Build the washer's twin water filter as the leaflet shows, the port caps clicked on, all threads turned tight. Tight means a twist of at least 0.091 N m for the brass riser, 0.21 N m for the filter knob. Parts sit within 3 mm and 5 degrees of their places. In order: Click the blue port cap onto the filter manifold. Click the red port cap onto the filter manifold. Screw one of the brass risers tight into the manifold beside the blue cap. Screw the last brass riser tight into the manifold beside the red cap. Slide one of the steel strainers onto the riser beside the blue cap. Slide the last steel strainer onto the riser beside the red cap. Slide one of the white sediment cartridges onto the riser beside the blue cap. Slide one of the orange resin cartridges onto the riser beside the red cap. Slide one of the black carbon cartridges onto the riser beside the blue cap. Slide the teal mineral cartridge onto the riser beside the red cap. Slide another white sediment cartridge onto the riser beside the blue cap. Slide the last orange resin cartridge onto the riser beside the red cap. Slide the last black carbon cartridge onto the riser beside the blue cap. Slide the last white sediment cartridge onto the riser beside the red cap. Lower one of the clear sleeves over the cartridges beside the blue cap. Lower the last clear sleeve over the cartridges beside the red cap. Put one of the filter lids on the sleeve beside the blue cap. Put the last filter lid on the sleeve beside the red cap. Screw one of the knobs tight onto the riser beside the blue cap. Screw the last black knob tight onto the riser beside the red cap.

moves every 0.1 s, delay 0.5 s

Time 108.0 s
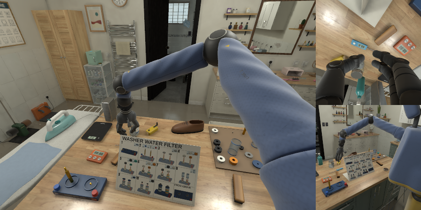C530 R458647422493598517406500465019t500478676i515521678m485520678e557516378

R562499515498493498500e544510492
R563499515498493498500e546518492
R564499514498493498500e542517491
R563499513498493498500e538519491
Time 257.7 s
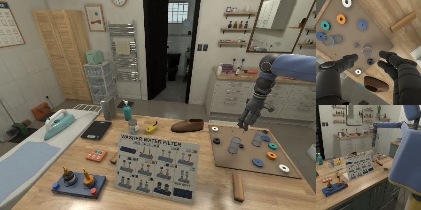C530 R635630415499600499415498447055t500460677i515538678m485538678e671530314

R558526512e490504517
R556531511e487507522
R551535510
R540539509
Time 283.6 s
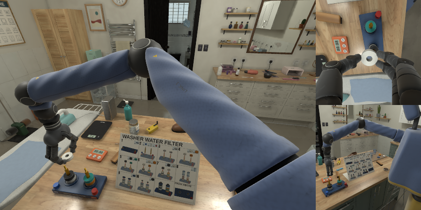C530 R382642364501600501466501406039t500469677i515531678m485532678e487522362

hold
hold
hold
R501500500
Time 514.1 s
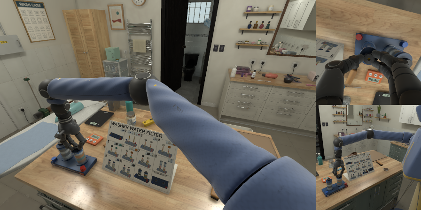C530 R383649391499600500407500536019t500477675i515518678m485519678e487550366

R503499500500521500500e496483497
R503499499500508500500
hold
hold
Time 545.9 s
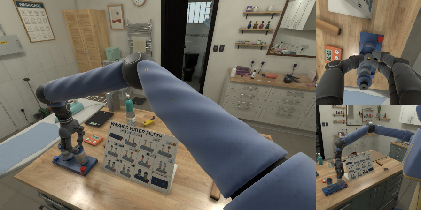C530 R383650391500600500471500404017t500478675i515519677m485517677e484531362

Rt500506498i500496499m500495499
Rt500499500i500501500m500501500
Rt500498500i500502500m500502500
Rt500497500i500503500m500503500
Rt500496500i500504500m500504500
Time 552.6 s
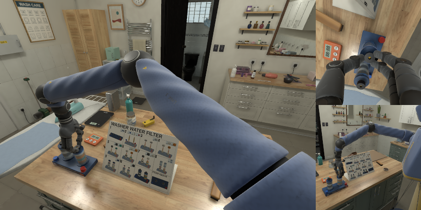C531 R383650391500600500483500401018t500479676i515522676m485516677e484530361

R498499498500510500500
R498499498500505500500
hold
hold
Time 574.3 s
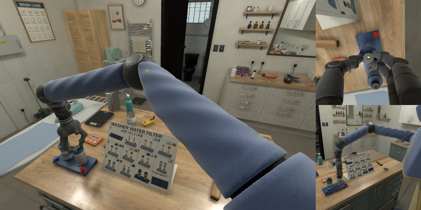C530 R383650391500600500436500423017t500476676i515518677m485514677e484532362

hold
R499499500t500521491i500486494m500483493
Rt500507498i500495498m500494498
Rt500499500i500501500m500501500
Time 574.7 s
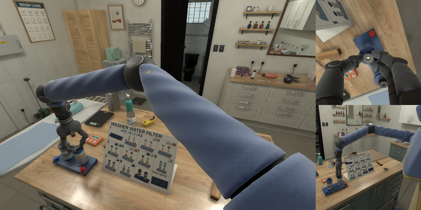C530 R383650391500600500420500440017t500476676i515516677m485515678e484535363

Rt500498500i500502500m500502500
Rt500497500i500503500m500503500
Rt500496500i500504500m500504500
Rt500493500i500509500m500512500
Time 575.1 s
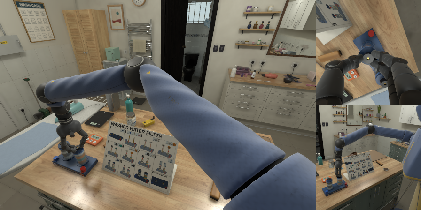C530 R383650391500600500419500441017t500476676i515517677m485515678e484535363

Rt500496500i500510500m500513500
Rt500500501m500513500
Rt500502500i500503500m500509500
Rt500502500m500500501
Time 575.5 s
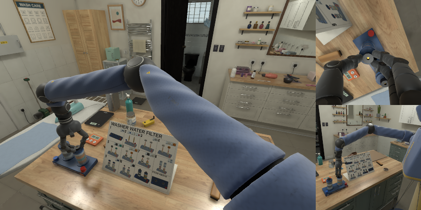C530 R383650391500600500419500442024t500473676i515520678m485518678e484535363

Ri500499500m500496500
Rm500495500
hold
hold
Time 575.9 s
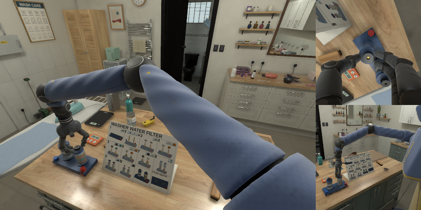C530 R383650391500600500418500442039t500469677i515530678m485532678e485535363

R500499498500498500500
R500499498500495500500
R501498499500488500500
R501498500501480500500t500504500i500497500m500496500
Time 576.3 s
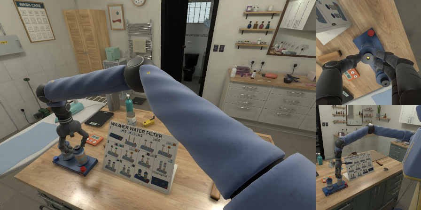C530 R383650391500600500418500442036t500470676i515529678m485529678e485535363

R500498499501476500500t500505500i500496500m500495500
R500498498500477500500i500501500m500500501
R501498499500486500500t500501500m500501500
Rt500506498i500496499m500495498
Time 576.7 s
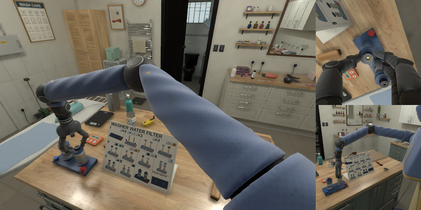C530 R383650391500600500424500435036t500470676i515529678m485529678e484534363

R500499499t500516494i500487497m500487496
R500500499t500525489i500479494m500479493
Rt500526488i500481493m500482493
Rt500526488i500481493m500482493
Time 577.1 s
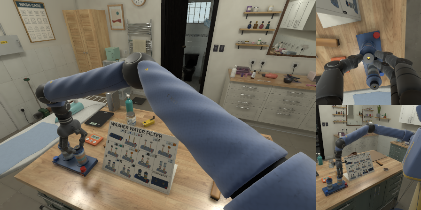C530 R383650391500600500448500415031t500474677i515529678m485527678e484531362

Rm500483494
R499499497500501500500m500484494
R500499497500504500500
R500499497500509500500
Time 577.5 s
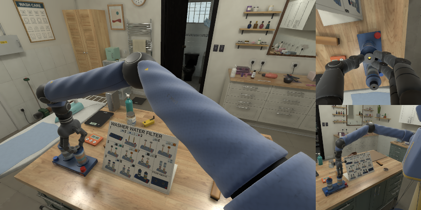C530 R383650391500600500448500415019t500479675i515522676m485518676e484531362

R499499497500514500500
R499499497500518500500
R500498497500519500500e497508500
R499498498500519500500
R498499498500517500500
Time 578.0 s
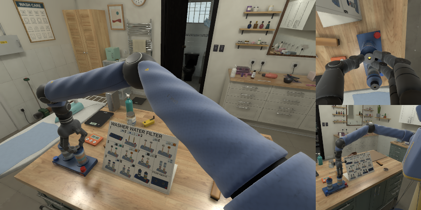C530 R383650391500600500442500419018t500479675i515521676m485518676e484532362

R498499499500513500500
R498499499500508500500i500486494m500482493
hold
hold
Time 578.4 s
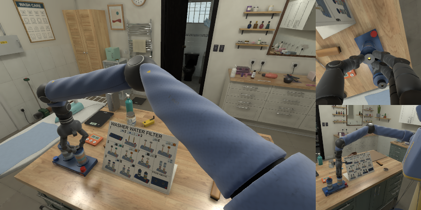C530 R384650391500600500423500436017t500479675i515519676m485519676e485534363

Rt500519492i500489496m500486495
Rt500507498i500496499m500495499
Rt500499500i500501500m500501500
Rt500498500i500502500m500502500
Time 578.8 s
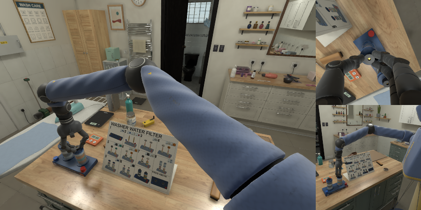C530 R384650391500600500416500445017t500479675i515518676m485519676e485536364

Rt500497500i500503500m500503500
Ri500503500m500503500
hold
hold
Rt500499499i500501499
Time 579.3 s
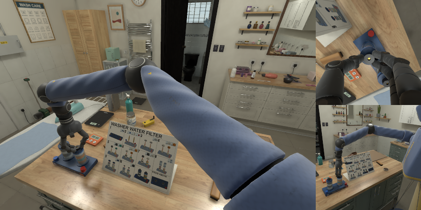C530 R383650391500600500416500445021t500476675i515520676m485521677e485536364

R500499499500499500500
R500498499500495500500
R499498499500487500500i500499500
R499498498501480500500t500500502i500501502m500499501
R499498498501477500500m500498501
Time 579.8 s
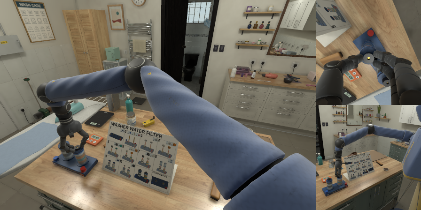C530 R383650391500600500416500446026t500474675i515523676m485524677e485536363

R500498499500478500500t500501502i500499502m500498501
R500498499500487500500t500504501i500497501m500497501e495495496
R500499499500496500500t500499500i500496501m500496501
Ri500495500m500495500
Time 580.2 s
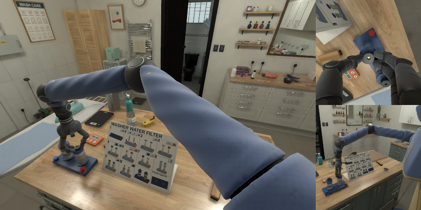C530 R383650391500600500424500435027t500474675i515524676m485524677e484534363

Ri500495500m500494500
R500500499i500499500m500494500
Rm500494500
Rt500511497i500492497m500493497
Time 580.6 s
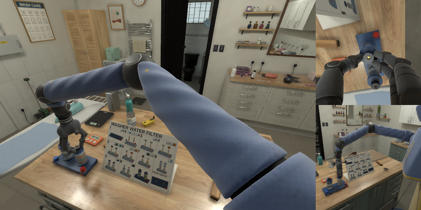C530 R383650391500600500443500418025t500475677i515523678m485521678e483531362

R501500500500501500500t500522492i500483494m500485493
R501500500500505500500t500530487i500476490m500479489
R501499499501509500500t500525489i500479491m500483491
R501499498501514500500t500522491i500479492m500485493
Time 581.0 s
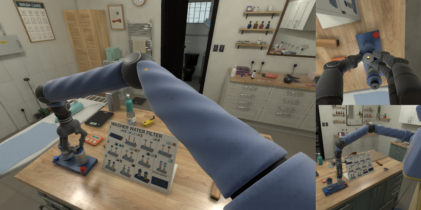C530 R383650391500600500443500418024t500472677i515520678m485516679e483531362

R501499498500518500500t500525490i500478492m500483493
R501499499500519500500t500527488i500476491m500480492
R500499499500519500500m500479491
R500499500500516500500i500478491e496501498
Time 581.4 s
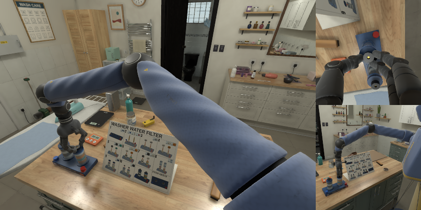C530 R383650391500600500439500421017t500476676i515519678m485513677e484532362

R500499500500512500500m500478490e495493496
R500499500500507500500
hold
hold
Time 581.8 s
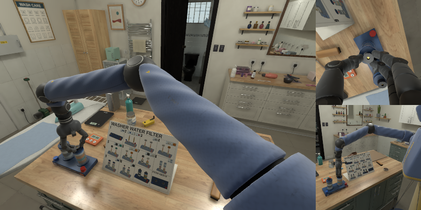C530 R383650391500600500421500439017t500476676i515517678m485514677e485535363

Rt500514495i500489496m500489496
Rt500499500i500499500m500499500
Rt500498500i500501500m500501500
R500499500501501500500t500498500i500503500m500502500
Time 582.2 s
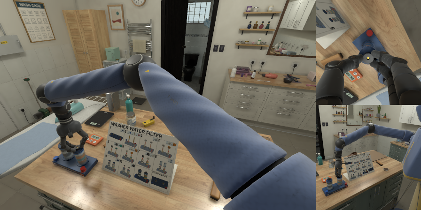C530 R383650391500600500413500450017t500476676i515517678m485514677e484533363

Rt500497500i500503500m500504500
Rt500494500i500510500m500511500
Rt500494500i500511500m500514500
Rt500498500i500511500m500509500
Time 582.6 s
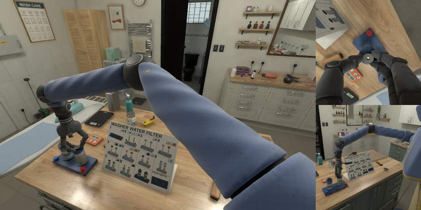C530 R383650391500600500413500451020t500474676i515518678m485516678e484533363

Rt500502500i500508500
hold
R500499498i500501500
Ri500497500
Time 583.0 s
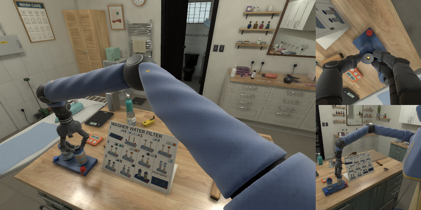C530 R383650391500600500413500451034t500468676i515526678m485525678e484533362

Ri500496500
hold
hold
R500499499500498500500
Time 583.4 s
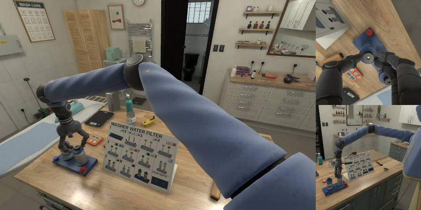C530 R383650391500600500413500451038t500470676i515533678m485529678e484533362

R500498499500493500500
R501498499500486500500
R501498499500482500500t500504500i500496500m500495500
R500498499500481500500
R500498498500486500500i500496500
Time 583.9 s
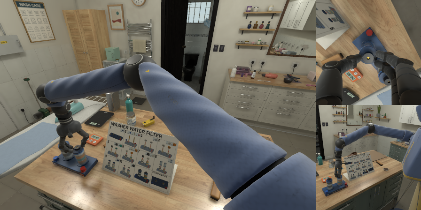C530 R383650391500600500413500450036t500470676i515529678m485529678e484533362

R501499499501494500500t500504500i500496500m500495500
Rt500499500i500496500
R500499499500500500500i500496500m500495500
Ri500496500m500495500
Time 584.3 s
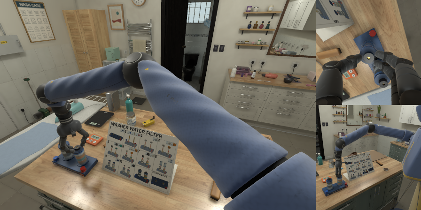C530 R383650391500600500428500430030t500473676i515526678m485526678e484530362

R500500499i500496500m500495500
Ri500501500m500499500
Rt500511497i500493497m500493497
R501499500500503500500t500522492i500485494m500485493
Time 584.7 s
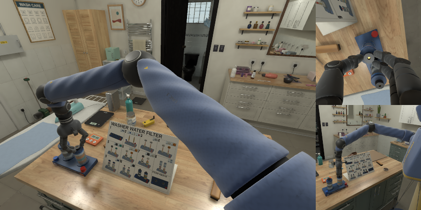C530 R383650391500600500432500426026t500473676i515522678m485521678e484530361

R501499499500507500500t500528488i500478491m500478490
R500499499500512500500
R500499498500517500500i500477491m500480492e497508500
R500498498500518500500t500525489
R500498499500516500500
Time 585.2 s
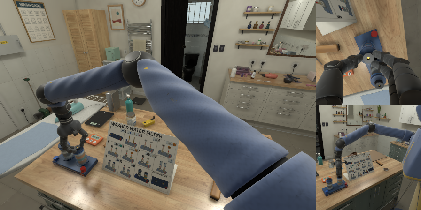C530 R383650391500600500431500428020t500476676i515520677m485517677e484530362

R500499500500511500500i500480492
hold
hold
R500498500500504500500
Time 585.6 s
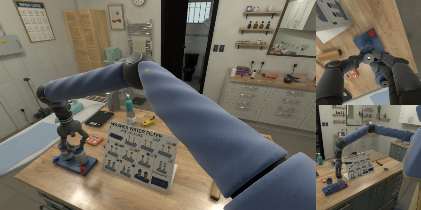C530 R383650391500600500417500445017t500477675i515518677m485516677e484532362

R500498500500507500500
R500499500501508500500
R500499500501508500500
hold
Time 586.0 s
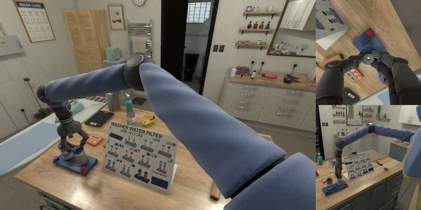C530 R383650391500600500412500452017t500477675i515517677m485516677e485534363

hold
R500499500500506500500
R500499500500511500500
R500499500500515500500e495503498
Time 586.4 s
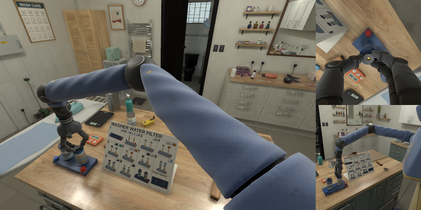C530 R383650391500600500408500461017t500477675i515517677m485516677e485535363

R500499501500519500500e494495496
R500499501500521500500
R500499501500520500500i500483493m500477491
R500499502500517500500
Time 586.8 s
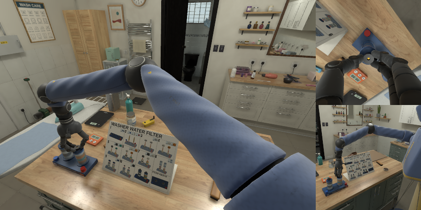C530 R383650391500600500405500468017t500477675i515516677m485517677e486536364

R500499502500514500500t500526488i500486493m500475489
R500499502500509500500
Rt500526488i500489494m500474489
hold
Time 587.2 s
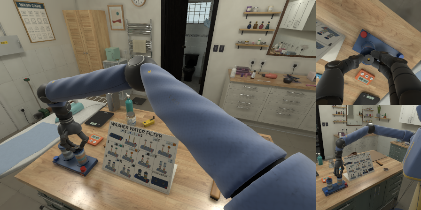C530 R383650391500600500400500494018t500477675i515514676m485519678e485535364

hold
Rt500514495i500495498m500486496
Rt500499500i500499500m500499500
Rt500499500i500502500m500501500
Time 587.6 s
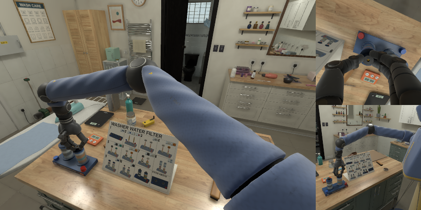C530 R383650391499600500400499506016t500477675i515512676m485520678e486536364

Rt500498500i500503500m500502500
Rt500497500i500504500m500504500
Rt500494500i500512500m500507500
Rt500493500i500516501m500508500
R501499500t500496501i500514501m500505500
R500499498500499500500t500501501i500507502
R500498497500498500500i500501501
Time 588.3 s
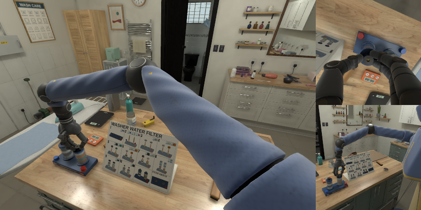C530 R383650391500600500400500506022t500474676i515514676m485522678e486536364

R500498498500492500500
R501499499501483500500i500498500m500500501e493494496
R501499500501473500500
R500498500500464500500m500499500
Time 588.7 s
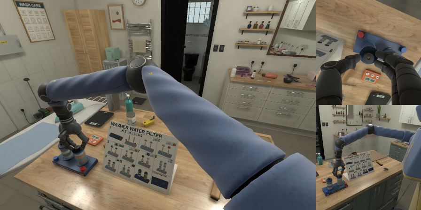C530 R384650391499600500400500506039t500468676i515531678m485529678e486536364

R500498500500463499500t500505500i500499500m500500499
R501498501501469500500
R501498501501480500500t500505500m500501500e496493496
R501498500500491500500t500505500
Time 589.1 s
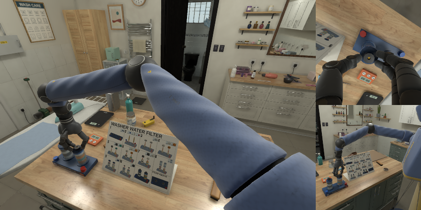C530 R384650391499600500402500481037t500470677i515530678m485530679e485533363

Rt500505500
R500500499t500505500i500498499
Rt500503499i500495499m500498500
Rt500504498i500493498m500496499
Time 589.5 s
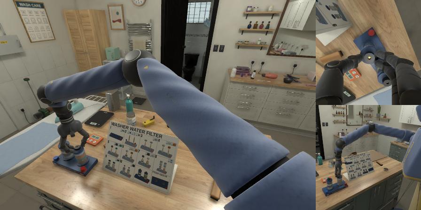C530 R384650392500600501420500439033t500475677i515532679m485530678e484528361

hold
hold
R500500499500504500500t500505498
R500500499500509500500t500506498i500492498m500498500
R500499498500515500500t500507498i500494499m500497500
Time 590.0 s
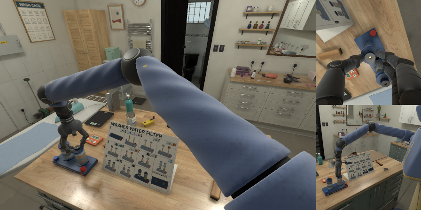C530 R384650392500600500422500438029t500478676i515532679m485528678e483528361

R500499498500521500500t500507498m500496499
R499499498500522500500t500508498i500495499m500496499
R499499498500518500500t500509497i500494498m500496499
R499499498500512500500i500492498
Rt500510496i500491498m500497499
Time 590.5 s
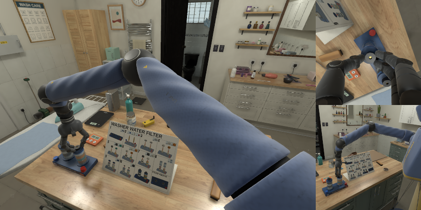C530 R384650392500600500416500445024t500480676i515526677m485526677e484529362

Rt500511496i500490498m500497499
hold
Rt500513495i500489497m500497499
Rt500506498i500494499m500498500
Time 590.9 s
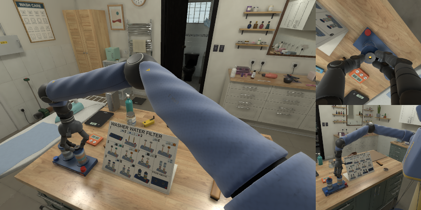C530 R384650392500600500404500471020t500481676i515526677m485521676e485533363

Rt500499500i500500499m500501500
Rt500498500i500502500m500502500
Rt500497500i500503500m500503500
Rt500497500i500504500m500505500
Rt500497500i500503500m500502500
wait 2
R500494499t500489500i500508500m500508501
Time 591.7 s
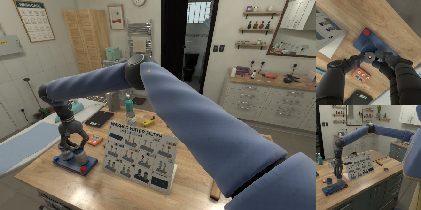C530 R384650392500600500404500473023t500479676i515528678m485521676e485533363

R500486499t500483500i500513500m500515501e495491496
R500476499i500510500m500514501e497486496
R500468498t500492500i500504500m500510501e499484496
R501464498e498481495
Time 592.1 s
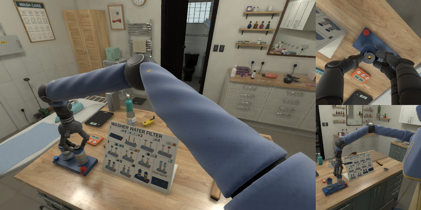C530 R384650392500600500404500473029t500475676i515531678m485524676e485533363

R500463499e496474491
R500462499e495470489
R500463498e496477491
R500467498e497484493
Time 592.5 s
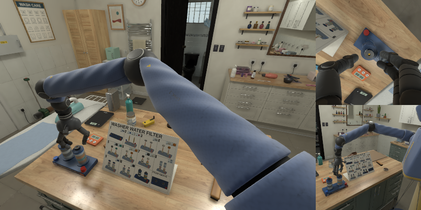C530 R384641392500600500404500473058t500459676i515541678m485538677e486526362

R500475499e496489494
R500484499
R500493499
hold
